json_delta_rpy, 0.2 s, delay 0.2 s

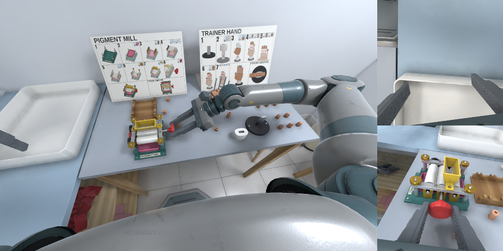R 428 -6 52, 2 82 -57, 100 -2 0, 46. L 373 525 146, 0 -1 -100, -20 98 -1, 128. Camera 125 -12 500, 56 -11 -82, -19 -98 0

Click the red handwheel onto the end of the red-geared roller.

{"right": {"position": {"x": -0.4, "y": 3.2, "z": 0.4}, "grip": 0.29}}
